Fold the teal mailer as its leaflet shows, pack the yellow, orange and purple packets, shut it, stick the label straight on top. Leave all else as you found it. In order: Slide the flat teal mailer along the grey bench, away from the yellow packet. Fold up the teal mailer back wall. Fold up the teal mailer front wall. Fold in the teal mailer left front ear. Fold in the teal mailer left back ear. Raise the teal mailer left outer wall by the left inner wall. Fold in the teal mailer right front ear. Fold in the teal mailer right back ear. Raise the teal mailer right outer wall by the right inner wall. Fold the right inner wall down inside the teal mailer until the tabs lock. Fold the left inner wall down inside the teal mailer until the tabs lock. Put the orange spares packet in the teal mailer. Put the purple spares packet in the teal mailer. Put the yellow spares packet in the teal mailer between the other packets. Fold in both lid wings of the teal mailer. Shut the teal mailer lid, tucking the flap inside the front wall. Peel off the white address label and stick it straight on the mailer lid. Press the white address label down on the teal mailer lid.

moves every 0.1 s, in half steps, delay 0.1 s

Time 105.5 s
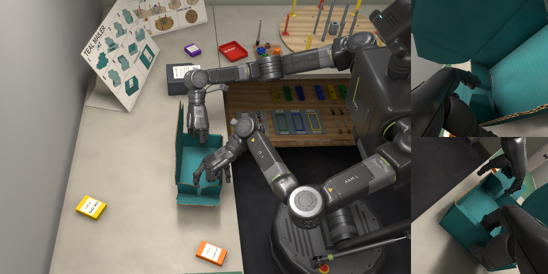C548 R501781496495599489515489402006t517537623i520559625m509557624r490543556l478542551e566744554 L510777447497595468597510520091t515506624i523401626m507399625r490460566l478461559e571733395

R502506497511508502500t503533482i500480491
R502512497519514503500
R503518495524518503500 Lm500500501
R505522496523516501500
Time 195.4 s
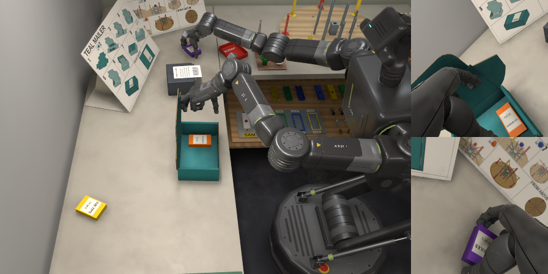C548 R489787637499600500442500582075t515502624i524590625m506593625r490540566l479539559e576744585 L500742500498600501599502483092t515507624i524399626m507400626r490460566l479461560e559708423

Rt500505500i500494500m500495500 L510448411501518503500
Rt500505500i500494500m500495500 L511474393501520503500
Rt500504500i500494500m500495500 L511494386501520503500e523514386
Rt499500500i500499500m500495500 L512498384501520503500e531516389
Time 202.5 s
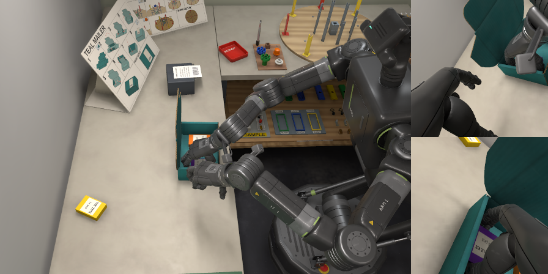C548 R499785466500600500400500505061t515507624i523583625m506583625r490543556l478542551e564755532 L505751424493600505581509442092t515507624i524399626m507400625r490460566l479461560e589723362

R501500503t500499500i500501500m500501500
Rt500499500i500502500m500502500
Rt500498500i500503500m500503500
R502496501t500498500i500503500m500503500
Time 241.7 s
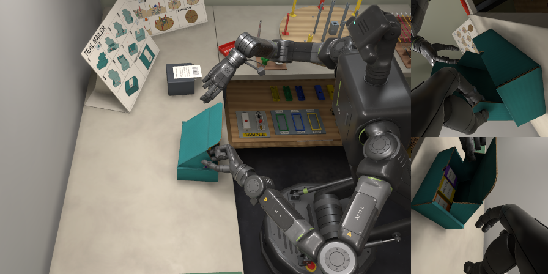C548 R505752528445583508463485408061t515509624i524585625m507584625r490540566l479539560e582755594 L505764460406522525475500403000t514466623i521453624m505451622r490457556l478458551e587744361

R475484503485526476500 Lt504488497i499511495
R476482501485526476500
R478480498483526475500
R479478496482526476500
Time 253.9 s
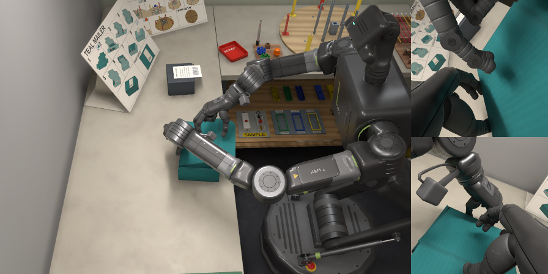C548 R509757484493595469400495508066t515506624i524587625m506587625r490540566l478539559e559753561 L480776484485599503505504400042t516482625i524425625m506425625r490460566l479461560e548734414

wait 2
R518496497510502514500t500501500i500499500
R534496496519504526500i500498500m500499500
R543494492523506531500t500505500m500498500r500500499
R541494491523506531500t500502500i500498500r500500499e490490489
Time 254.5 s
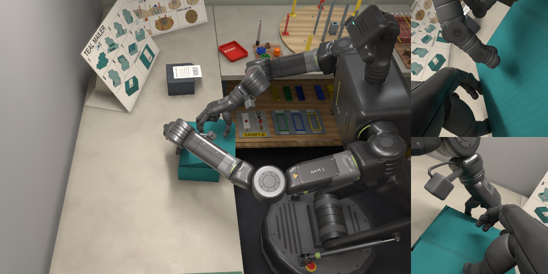C548 R513757483481596477402483509064t515507624i524586625m506587625r490540566l478539559e558753560 L480776484485599503505504400042t515482624i524425625m506425625r490460566l479461560e548734414

R541496491523506531500t500505500i500498500m500498500e488486485 Lt499500500
R540498493523504531500t500501500i501500500m501500500r500500501 Li500500501
R545508493517504525500t500499500i500499500m500499500r500500501
R548520495513502520500t500498500
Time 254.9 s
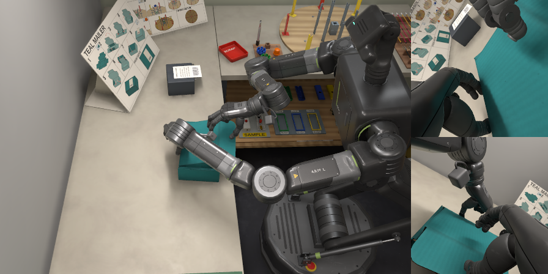C548 R520756482460591493408461508059t515511624i524585625m507585625r490540566l478539559e556751557 L480776484485599503505504400042t515482624i524424626m506425625r490460566l479461560e548734414

R545536496507502519500
R535546497503500521500
R513544499503500528500 Li500501499
R490532501503500533500e506506516
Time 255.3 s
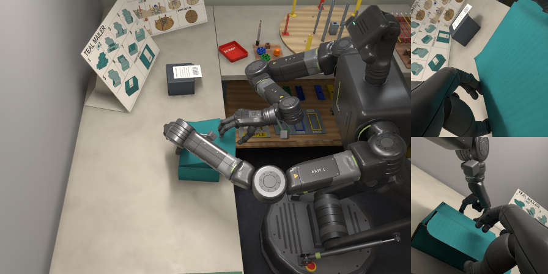C548 R527764482447585497415447507060t515510624i524584625m506584625r490540566l478539559e559756557 L480776484485599503505504400042t515482624i524424626m506425625r490460566l479461560e548734414

R475502503502500527500
R466470504501500517500
R465446503
R469438504499500497500
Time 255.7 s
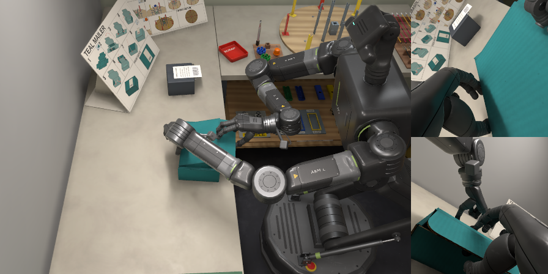C548 R521762482434575498425434506060t515509624i524584625m506584625r490540566l478539559e557753559 L480776484485599503505504400042t515482624i524425625m506425625r490460566l479461560e548734414

R470434502499500490500e481460500
R470432502498500484500e479456496
R467432503499500483500
R473440502499500480500
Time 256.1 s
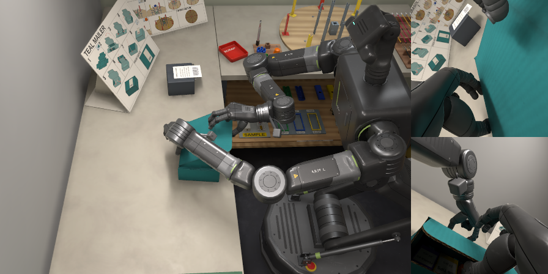C548 R515750483440580498420440507060t515509624i524584625m506584625r490540566l478539559e554745558 L480776484485599503505504400042t515482624i524425625m506425625r490460566l479461560e548734414

R500472500498500473500
R528500497498500466500
R535496497496500462500e494494480
R520472499496500462500e485460486
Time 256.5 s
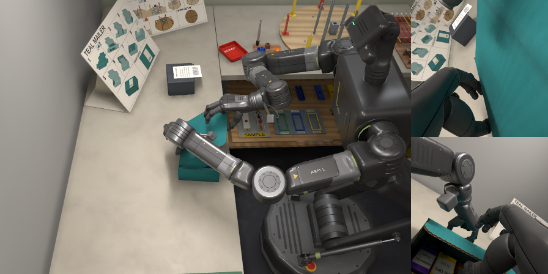C548 R516746483457590497410458507060t515509624i524584625m506584625r490540566l478539559e552743554 L480776484485599503505504400042t515482624i524425625m506425625r490460566l479461560e548734414

R484456502498500463500e478430500
R456458505498500466500e482424510
R461472506497500479500e489450510
hold
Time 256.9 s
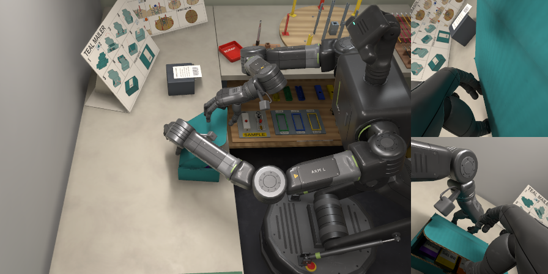C548 R513739483481598495402481508060t515509624i524584625m506584625r490540566l478539559e549730555 L480776484485599503505504400042t515482624i524425625m506425625r490460566l479461560e548734414

hold
R503496499500500500500
Li501500500
hold
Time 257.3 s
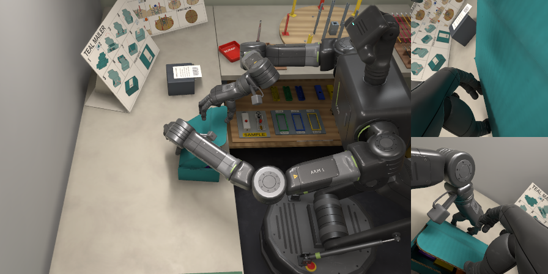C548 R512738483482598494402483508060t515509624i524584625m506584625r490540566l478539559e548730555 L480776484485599503505504400042t515482624i524425625m506425625r490460566l479461560e548734414

R502510501e503500507
R502532501500498496500e505500518
R503548502500498493500e506506520
R506552502e507518519
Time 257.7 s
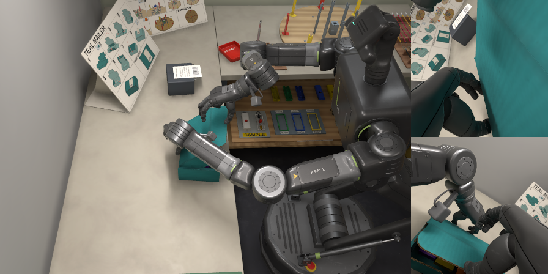C548 R512742483484599494401485507060t515509624i524584625m506584625r490540566l478539559e549730557 L480776484485599503505504400042t515482624i524425625m506425625r490460566l479461560e548734414

R504552500 Li500499500
R497550501
R486544503500500507500 Li499499501
R472534503500500514500
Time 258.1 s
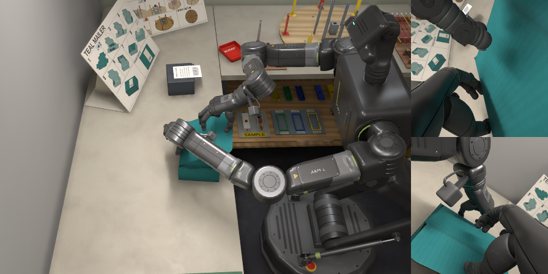C548 R512753483486599494401486507060t515509624i524584625m506584625r490540566l478539559e551735559 L480776484485599503505504400042t515482624i524424625m506425625r490460566l479461560e548734414

R470524502498498522500t500503500i500499500m500499500
R479514503491496525500t500510500i500496500m500496500r500500498l501500499 Li500501500
R492508505485494526500t501520498i499491499m500491498r500500497l501500497
R498506506481492526500t502528495i499487498m500487497
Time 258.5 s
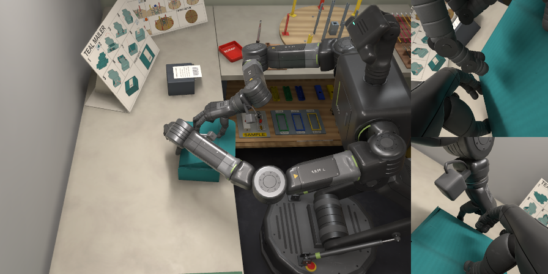C548 R506757483472595490404472506057t515510624i523581625m506582625r490540565l479539559e554740564 L480776484485599503505504400043t514482624i523424626m506425625r490460566l479461560e548734414

R497508508478492526500t502530494i499488498m500488497r500500497l501500497 Lt502500500i501501499
R500508504478492526500t501521495i500488499m500489499r500500497l500500498e530530546
R503504502482494521500t498483504i501505502m500505503r500500502l500500502
R504500500r500500502l500499503
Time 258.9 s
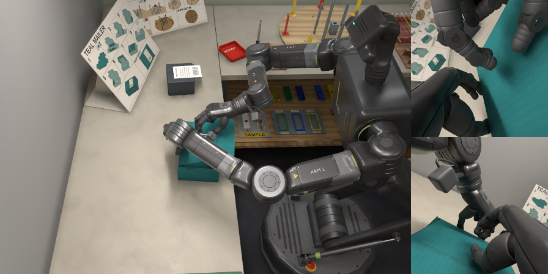C548 R505759484456586475410456506012t517540619i523566624m506567623r490540562l479539555e559746572 L480776484485599503505504400042t515482624i523425625m506425625r490460566l479461560e548734414

R503498499498498503500t499480504i501509501 Lt500500501
Rt500490501r500500502l500500502
Rt500493500
Rt500493500
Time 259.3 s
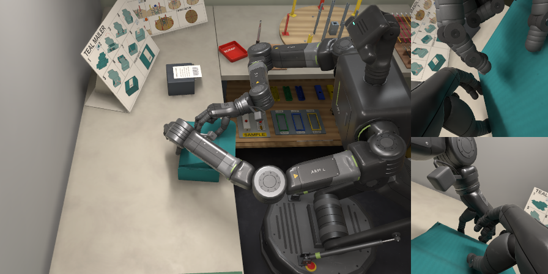C548 R505759484454585473411454506040t515521624i524576625m506576626r490540565l479539559e560746573 L480776484485599503505504400042t515482625i524425625m506425625r490460566l479461560e548734414

Rt500493500
R503496499t500492501i500501500m500501500 L501496498
R508492498508504495500t500491501i500503500m500503500 L489488491
R515486495515506491500i500502500m500502500 L477476480t500499499i500501500m500501500
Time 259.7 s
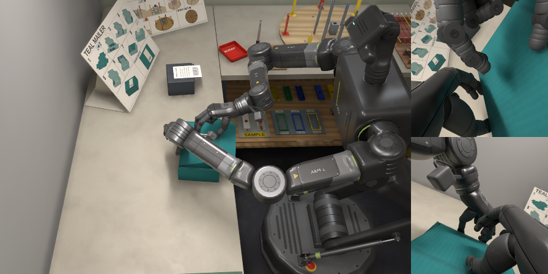C548 R505759484454585473411454506046t515516624i524577625m506577626r490540566l479539559e559746572 L480776484485599503504504400042t515482625i524425625m506425625r490460566l479461560e548733414

R519482493520508487500t499490500i500504500m500504500 L474470448
R519482493520510487500t499493499 L480472416
R522482492520510487500t500497499i500505500m500505499 L486478410507490497500
R524484492519508489500t500501500i500504500m500504500 L493482434517482492500
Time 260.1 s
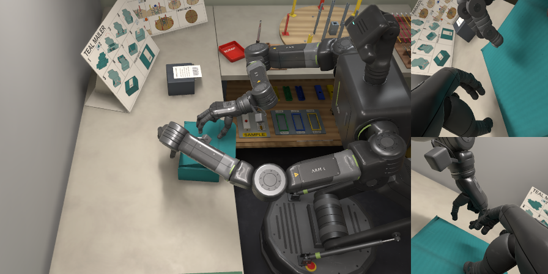C548 R509756484461591487408461506059t515507624i524581625m506581626r490540566l479539559e554741564 L475770472485599504505504400040t515481624i524426625m506425625r490460566l479461560e548731409

R544490495513506499500t500502500e487486472 L494488453524476489500
R567500496506504513500t500502500e495500482 L495490463526474488500
R579516496503500518500 L497492465525472487500
R573530494501500517500 L497490465526472486500
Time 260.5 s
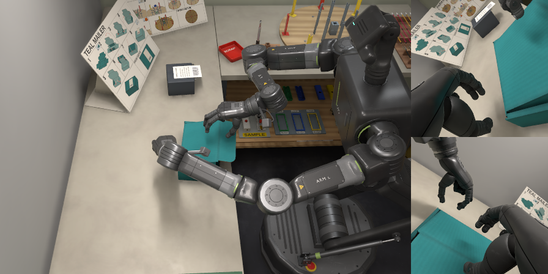C548 R518755483458591496409458507061t515509624i524584625m506584626r490540566l479539559e552740559 L473768463491598518522519404040t515481624i524426625m506426625r490460566l479461560e552735401

R554548497501500520500 L496490462528472487500
R532558499503500525500 L496494462526472488500e521518459
R497542501503500528500 L500492462526472488500
R467512503502500530500e501494510 L504492464525472487500
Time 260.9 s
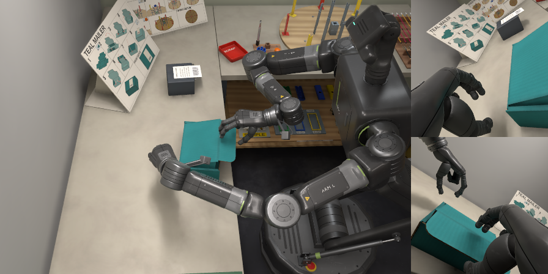C548 R527765482445583497417445506060t515509624i524584625m506584626r490540566l479539559e554747558 L473767456495594534543533416040t515481624i524426625m506426625r490460566l479461560e556739392

R456472505e492472512 L510492466526472486500
R461442506e488460511 L516494468528472487500
R466426504499500494500e487456509 L522496469528472487500
R467424503499500487500e488456507 L524496473526474488500
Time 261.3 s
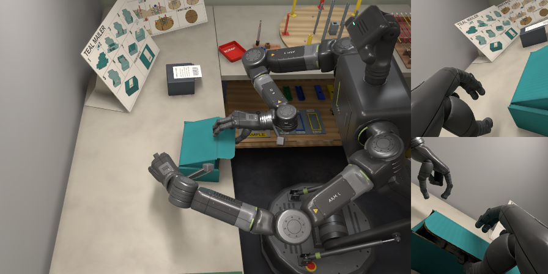C548 R518758483436577497423437505060t515509624i524584625m506584626r490540566l479539559e552740560 L475766449495586550561542433040t515481624i524426625m506426625r490460566l479461560e564744383

R466424504498500484500e490456505 L528498478525474487500
R468430506498500484500e489460502 L532498480525472487500
R493462503498500477500e492478497 L534500484526472488500
R523498501497500467500e497500491 L536500485528472487500
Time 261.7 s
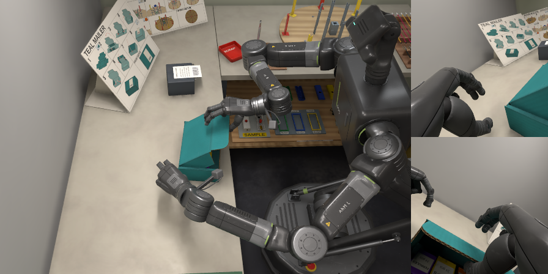C548 R512745483445584497416446506060t515509624i524584625m506584626r490540566l479539559e550733560 L480765445491577563576546455040t515481624i524426625m506426625r490460566l479461560e575749373

R536498499498500463500e497498486 L536500488528474487500
R526476500498500463500e491474487 L537500490526474488500
R492460502498500463500e489444498 L538502493526474488500
R461462506497500465500e493430507 L535504497525474487500
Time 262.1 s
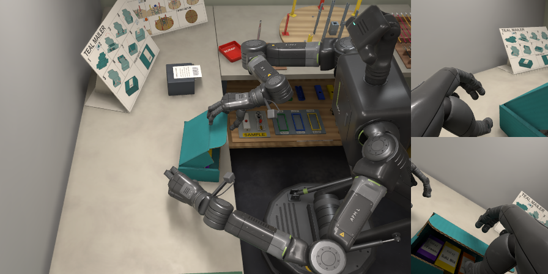C548 R518743483468595495405468507060t515509624i524584625m506584626r490540566l479539559e549728558 L487765442484565574586546479040t515481624i524426625m506426625r490460566l479461560e585750365

R461472506497500475500e496448509 L529504500519478489500
R483486504 L522500502514484493500
L518498505513488494500
L522498510513490494500e513504494
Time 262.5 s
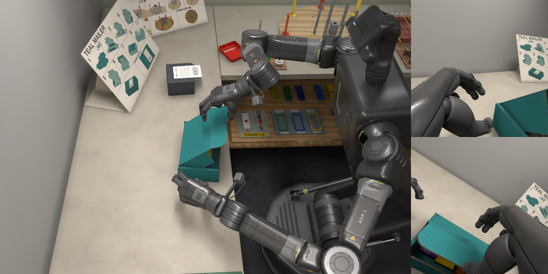C548 R512739483483598494402483507060t515509624i524584625m506584626r490540566l479539559e548721559 L491766442477556579591541498040t515481624i524426625m506426625r490460566l479461560e590744360

R503498502 L522498510513490494500e531554511
L525504509515484491500e547596527
L526504507518478490500
L530506509521474490500
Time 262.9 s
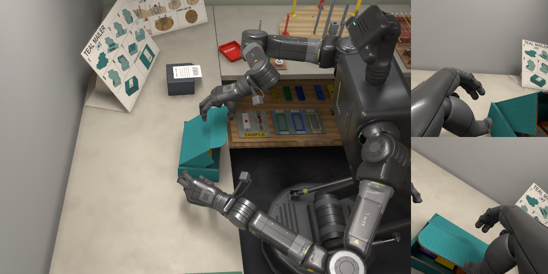C548 R513739483482598494402483507060t515509624i524584625m506584626r490540566l479539559e549721559 L496766444472549582593536510040t515481624i524426625m506426625r490460566l479461560e598759364

L530504512524472489500
L532506516526472488500
L531506518528472487500
L523504512518480490500
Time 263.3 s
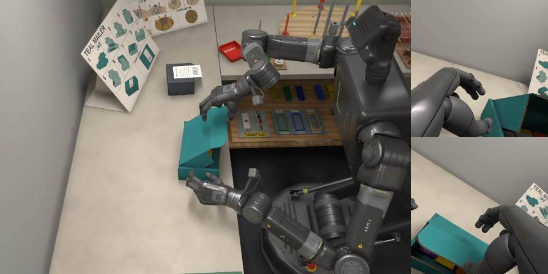C548 R513739483482598494402483507060t515509624i524584625m506584626r490540566l479539559e549721559 L501768446459537583591525533040t515481624i524426625m506426625r490460566l479461560e610781380

L512502508508490495500
hold
hold
hold
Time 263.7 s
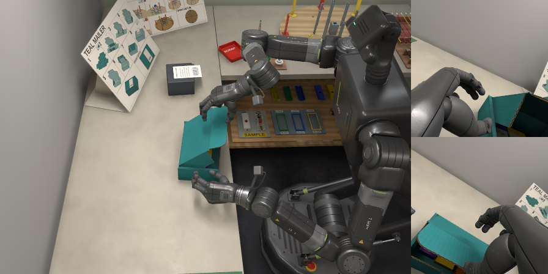C548 R512739483482598494402483507060t515509624i524584625m506584626r490540566l479539559e548721559 L503768447455534582589519541040t515481624i524426625m506426625r490460566l479461560e613785385

L502496501
hold
R501498503
hold
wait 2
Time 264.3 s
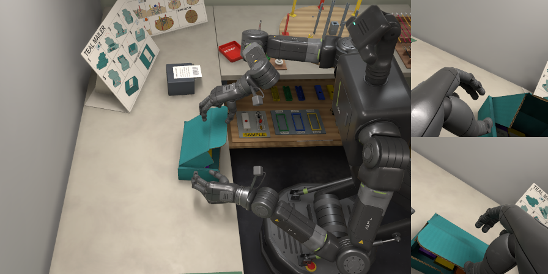C548 R512739483482598494402483507060t515509624i524584625m506584626r490540566l479539559e549721559 L503768447455534583589519541040t515481624i524426625m506426625r490460566l479461560e613785385

L501500517
L501504536
L500506545
L499506542
L500508526
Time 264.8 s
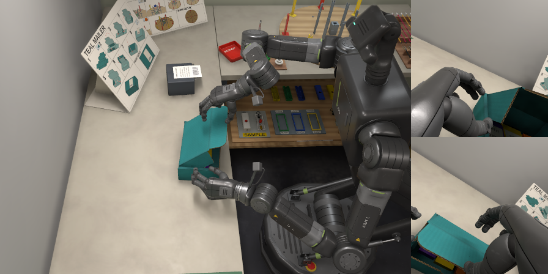C548 R512739483482598494402483507060t515509624i524584625m506584626r490540566l479539559e549721559 L503769453455534583589520541040t515481624i524426625m506426625r490460566l479461560e612788392

R502502501t500502500i500499500m500499499 L501514513
R499516502499500497500t500506500i500497500m500497499r500500499l500500499 L503518502
R498534503499502494500t500502500i500498500m500498500r499500500l501500500 L503516499
R501544503499502494500l500500501 L502510501
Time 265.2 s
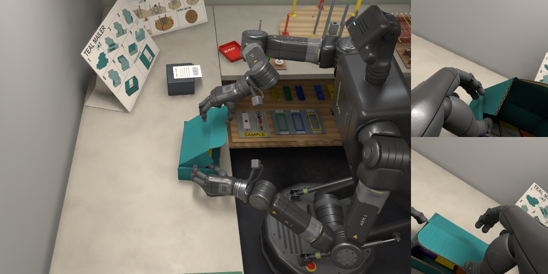C548 R512741483483598494402484507055t515512624i524582625m506582625r490540565l479539559e549723560 L503772456455534583589520541039t517480624i524426625m506426625r490460566l479461560e613789394

R503546502r500500501l500500501
R503546502 Lt495502501
R501546503t500500501 Lt494502501
R492544502501500506500 Lt493502500
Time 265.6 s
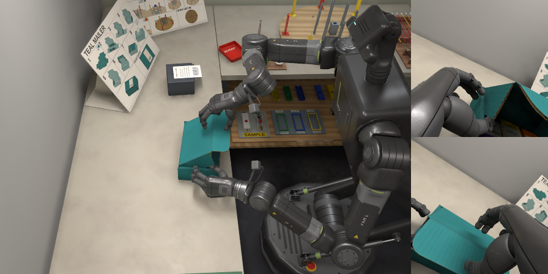C548 R512751483485599494401486508057t515511624i524582625m506582625r490540566l478539560e550729561 L503772456455534583589519541040t519481625i524426625m506426625r490460566l479461560e612789394

R483542504500500512500t500502500e507518512
R478534505497498519500t501506500i500497500m500497500r500500499l500500499 Lt493501499
R480526506491496525500t501513499i499494500m500494499r500500497l501500498
R484516506485494526500t501512499i499495500m500495499l501500497 Lt492501499
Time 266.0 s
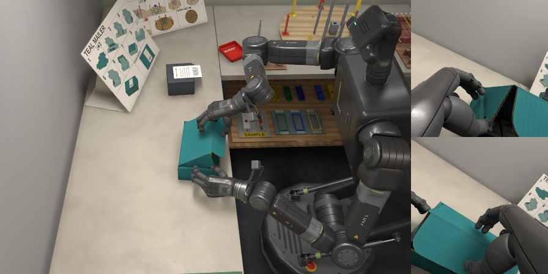C548 R509758484477597492403477507054t515511624i524581625m506581625r490540566l478539559e552733564 L503772456455534583589519540040t517481625i524426625m506426625r490460566l479461560e612789394

R488510507478494526500t500506500i500499500m500499500r500500497
R490506508477492525500m500501500r500501498l500501498
R493506507478492524500 Lt492503500
R495504504485494516500 Lt492504500
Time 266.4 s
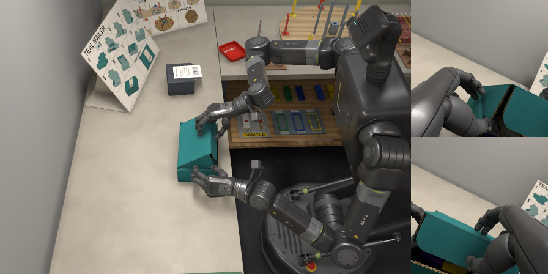C548 R506759484462590478408462506046t515517624i524578625m506578625r490540562l479539556e557739572 L503772456455534583589519541039t516479624i524426625m506426625r490460566l479461560e612789394

Rt500502500 Lt491504500
hold
R496502502
Lt492504499
L503506499500498500500
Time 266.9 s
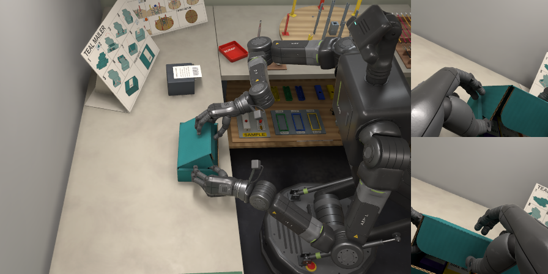C548 R506759484458587473409458506046t515517624i524578625m506578625r490541562l479540556e558740574 L503772456455534583589519541040t516480625i524426625m506426625r490460566l479461560e612789394

L504498498500494500500t491504499
L507494493499490502500
L509490487499492502500
L510490480499494502500t495504499
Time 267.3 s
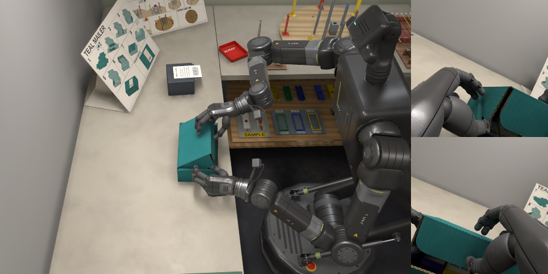C548 R506759484458587473409458506047t516517624i524578625m506578625r490541562l479540556e558740574 L503771455451534581587519545040t512481624i524426625m506426625r490460566l479461560e614791398

Rt499507499i500496500m500496500 L510492478
L506500483t498501499
Ri500496500r500500499 L504512491t498499499
R496504502499498502500 L502516497t498498500
